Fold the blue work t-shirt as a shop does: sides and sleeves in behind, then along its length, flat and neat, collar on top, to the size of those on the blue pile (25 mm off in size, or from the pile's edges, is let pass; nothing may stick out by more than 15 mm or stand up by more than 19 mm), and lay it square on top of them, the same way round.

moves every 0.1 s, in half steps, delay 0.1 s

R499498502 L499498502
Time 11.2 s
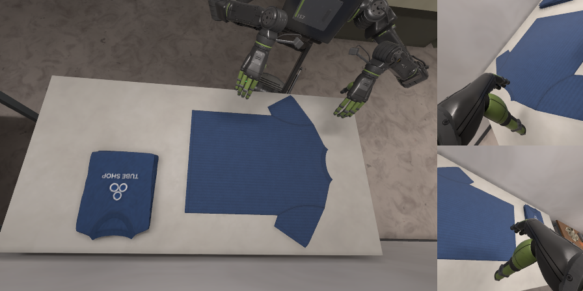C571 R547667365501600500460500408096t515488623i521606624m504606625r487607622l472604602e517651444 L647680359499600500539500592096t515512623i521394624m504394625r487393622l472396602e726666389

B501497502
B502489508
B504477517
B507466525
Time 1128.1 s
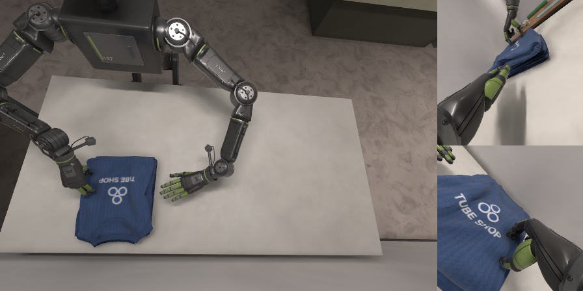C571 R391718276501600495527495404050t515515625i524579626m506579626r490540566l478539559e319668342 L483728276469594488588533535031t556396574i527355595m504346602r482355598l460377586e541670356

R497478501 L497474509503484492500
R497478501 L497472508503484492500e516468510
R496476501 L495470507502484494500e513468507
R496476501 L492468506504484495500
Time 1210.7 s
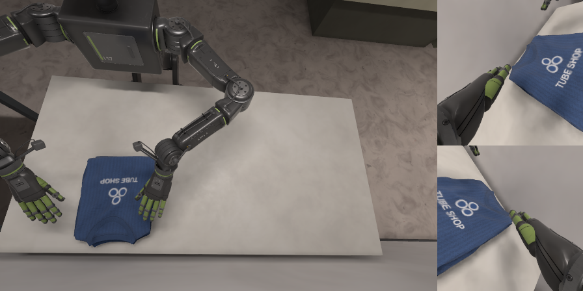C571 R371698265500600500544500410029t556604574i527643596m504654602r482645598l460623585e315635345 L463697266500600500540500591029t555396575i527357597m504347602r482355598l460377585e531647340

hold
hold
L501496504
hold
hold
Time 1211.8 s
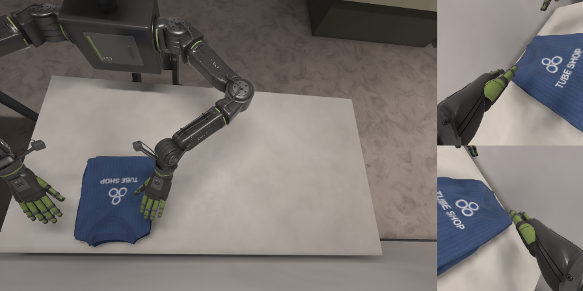C571 R371698264500600500544500410029t556604574i527643596m504654602r482645598l460623585e315635345 L463697267500600500540500591046t577429596i524373613m504362615r483363605l461379588e531647340

Lt445564520i498512507m500526507r503523513l509515512
Lt457539502i499508504r502517508l506510508
Lr501511504l503505504
Lt492508497
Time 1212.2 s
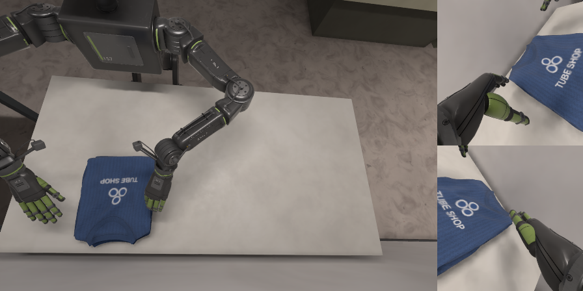C571 R372698264500600500544500410029t556604574i527643596m504654602r482645598l460623585e315635345 L463697267500600500540500591096t520507625i521392623m504393625r487390621l471394601e531647340

Rt504497501i499498503m500499501 Lt497503499
Rt520478513i498493509m500494506r500498503l501499501
Rt520450531i496479519m500477516r502489510l502496505
Rt496423544i496470522m500466518r503477518l505494507
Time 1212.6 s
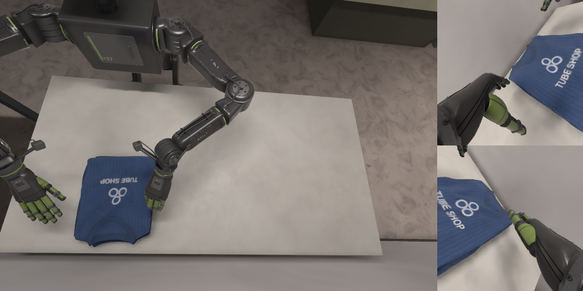C571 R371698264500600500544500410037t569592582i525639603m504649607r483643599l460622586e315635345 L463697267500600500540500591096t516513623i521394624m504394625r488393622l472396602e531647340

Rt452411537i497477515m500466514r504470519l508488512
Rt442432518i498487507m500476507r503482510l509488511
Rt457463503i499491504r502485506
Rt482484497l503495503
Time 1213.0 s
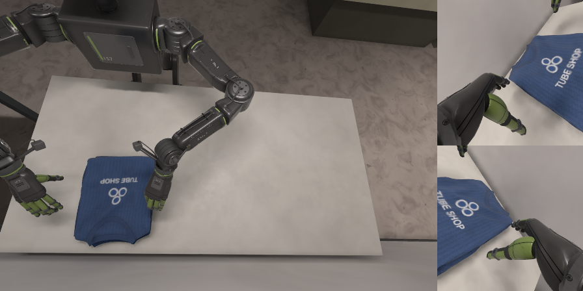C571 R371698265500600500544500410096t527497626i522611622m504609625r487614619l470609599e315635345 L463697267500600500540500591096t516512623i521394624m504394625r488393622l472396602e531647340

Rt493494498l501497502
Rl501497502
R498496506l501498502 L501496504
R497494514498502499500l501497502e495490507 L502494513499498502500
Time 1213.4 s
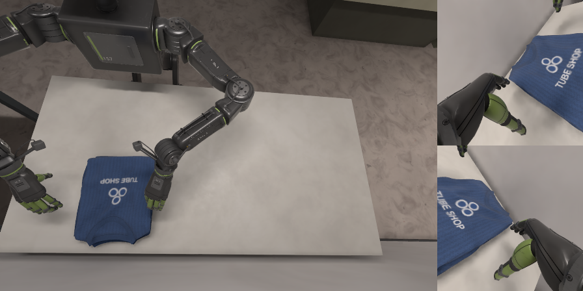C571 R371698265500600500544500410096t515488623i521606624m504607625r487607621l471605602e314635345 L463697267500600500540500591096t516512623i521394624m504394625r488393622l472396602e531647340

R498492525l501499501 L505492523497496501500
R498488531496504499500l500501500 L508490531496496501500
R494488536496506499500 L509488535496496501500
R492488540496506499500 L508486539496494501500
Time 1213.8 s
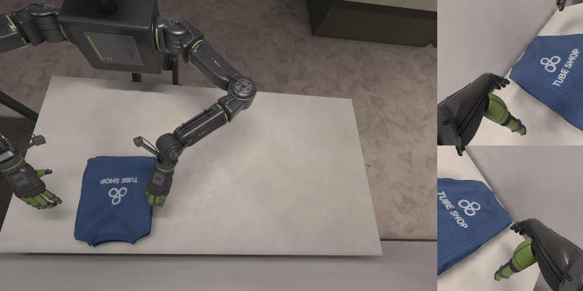C571 R371697270501600497542497409096t515488623i521606624m504607625r487607621l472604603e311632350 L464695272499600498538503592096t516512623i521394624m504394625r488393622l472396602e535647344

R492488542496506499500 L506486542495494502500
R492486542494506498500 L510486544495494502500
R493486544494506498500 L512486544496494501500
R492486546497506497500 L509486546496494501500
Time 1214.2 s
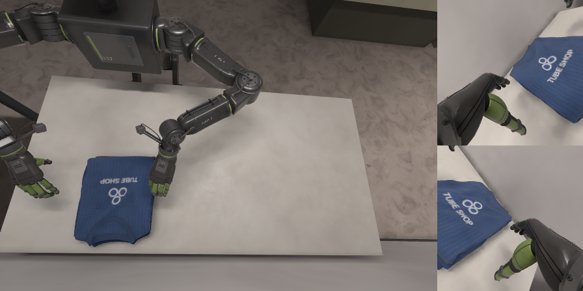C571 R369694278502600493537493408096t515488623i521606624m504607625r487607621l472603603e305633357 L466693280498600494534507594096t516512623i521394624m504394625r488393622l472396602e540647350

R492486546497506497500e477498536 L509486546495494502500
R491486543494504498500 L508486543495494502500
R494488542496504499500 L509486541496494501500e517492525
R495488538496506499500 L508488539497496501500
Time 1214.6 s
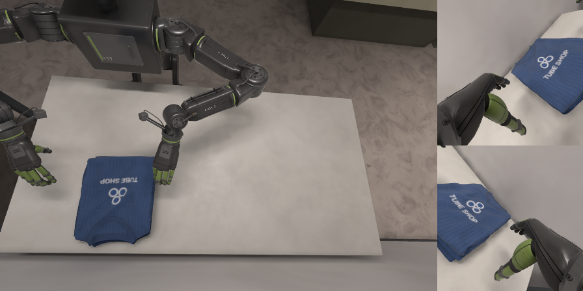C571 R367691288503599490534489406096t515488623i521606624m504607625r487607621l472603603e300633365 L468690290497599489529511595096t516512623i521394624m504394625r488393622l472396602e545646356

R494490534496506499500 L507490534497496501500
R494492530496504499500 L506490530497496501500
R496492524 L506492525497496501500
R499494515 L503494516
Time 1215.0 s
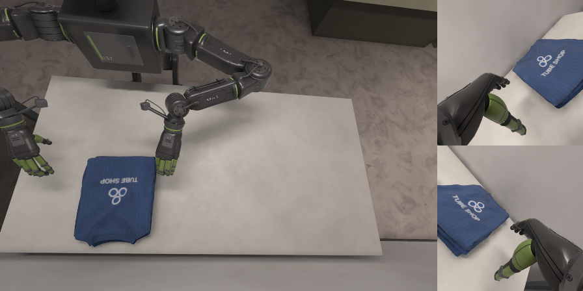C571 R366690294504599486530486406096t515488623i521606624m504607625r487607622l472603603e297635371 L469688297496599487526514596096t516512623i521394624m504394625r488393622l472396602e547646361

R500496506500500500500
hold
hold
hold
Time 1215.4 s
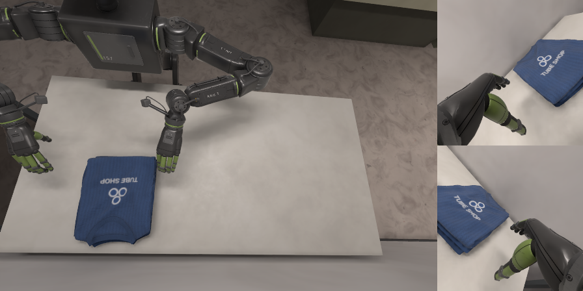C571 R366689295504599486530486406096t515488623i521606624m504607625r487607622l472603603e296635371 L470688298496599487525514596096t516512623i521394624m504394625r488393622l472396602e548646361

hold
hold
hold
hold
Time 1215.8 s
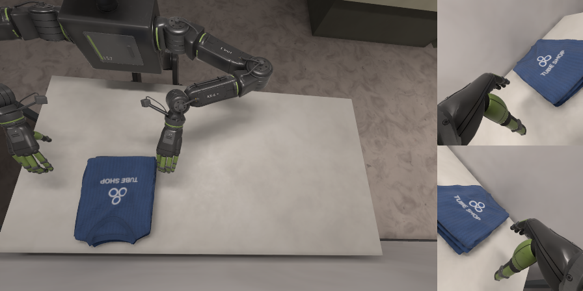C571 R366689295504599486530486406096t515488623i521606624m504607625r487607622l472603603e296635371 L470688298496599487525514596096t516512623i521394624m504394625r488393622l472396602e548646361

hold
hold
hold
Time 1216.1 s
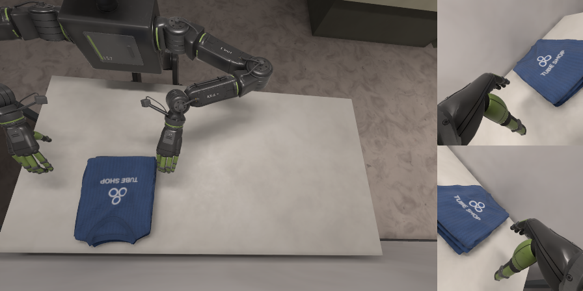C571 R366689295504599486530486406096t515488623i521606624m504607625r487607622l472603603e296635371 L470688298496599487525514596096t516512623i521394624m504394625r488393622l472396602e548646361

hold
hold
hold
hold
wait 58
done
